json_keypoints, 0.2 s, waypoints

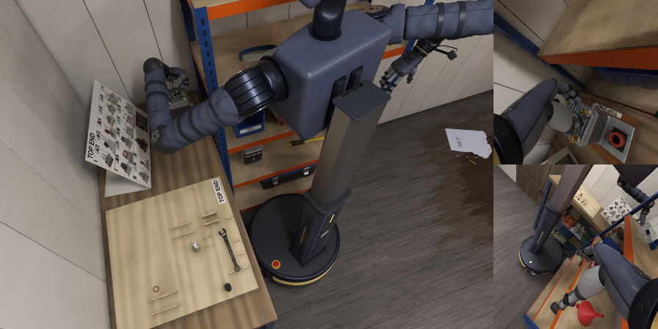R 18 -467 242, 0 0 -100, 13 99 0, 96, tips 15 -12 123, 21 106 124, 4 106 125, -13 107 122, -28 104 102. L 572 228 214, 1 0 -100, -57 82 -1, 29, tips 15 -25 124, 24 -69 126, 6 -69 125, -10 -40 66, -21 -39 60. Base. Camera -420 559 1135, 47 -30 -83, -58 -81 -4
{"right": {"points": [18.2, -467.3, 362.2, 10.3, -524.3, 242.0, 25.5, -409.3, 242.4], "thumb": [15.0, -12.0, 123.1], "index": [21.1, 105.7, 124.2], "middle": [4.0, 106.2, 125.3], "ring": [-12.5, 106.7, 121.6], "little": [-28.1, 104.4, 102.2]}, "left": {"points": [570.4, 227.9, 334.1, 558.0, 248.0, 213.9, 586.1, 207.6, 214.3], "thumb": [14.5, -24.7, 124.2], "index": [23.9, -68.6, 125.5], "middle": [6.0, -69.2, 125.0], "ring": [-10.0, -40.4, 65.9], "little": [-21.0, -38.9, 59.8]}, "base": [0.0, 0.0, 0.000]}

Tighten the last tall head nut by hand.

{"right": {"points": [17.7, -467.1, 362.3, 9.9, -524.2, 242.1, 25.1, -409.2, 242.5], "thumb": [14.9, -11.9, 123.1], "index": [21.1, 105.6, 124.3], "middle": [3.9, 106.2, 125.3]}, "left": {"points": [569.9, 228.6, 334.3, 557.8, 248.5, 214.1, 585.9, 208.2, 214.6], "thumb": [14.8, -24.5, 124.0], "index": [23.9, -69.2, 125.6], "middle": [6.0, -69.6, 125.0], "ring": [-10.0, -40.4, 65.5], "little": [-20.6, -38.9, 60.0]}}
